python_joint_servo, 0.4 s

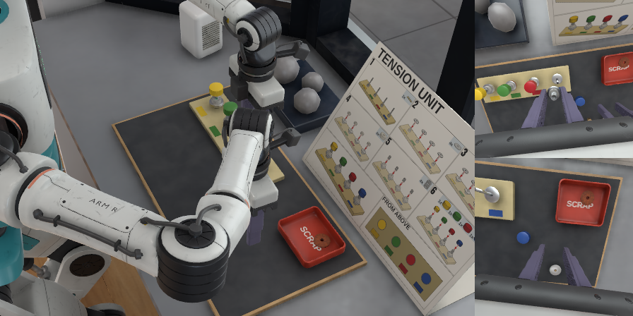R joints 89 49 -101 108 -94 79 -126, 433 -214 56, 0 0 -100, 10 -100 0, 42. L joints 92 -1 -96 63 -84 86 -108, 504 -47 111, -1 0 -100, 14 -99 0, 31. Torso joints 285. Base. Camera 164 -927 1066, 22 64 -73, 95 -32 1
right.servo_j([1.560, 0.847, -1.765, 1.888, -1.638, 1.378, -2.192])
right.gripper.move(0.042)
left.servo_j([1.613, -0.022, -1.675, 1.105, -1.472, 1.501, -1.877])
left.gripper.move(0.031)
torso.move(0.285)
base.move(0.000, 0.000, 0.000)

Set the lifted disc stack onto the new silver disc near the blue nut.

right.servo_j([1.551, 0.845, -1.770, 1.884, -1.646, 1.371, -2.192])
left.servo_j([1.577, -0.083, -1.691, 0.982, -1.496, 1.470, -1.936])
left.gripper.move(0.027)
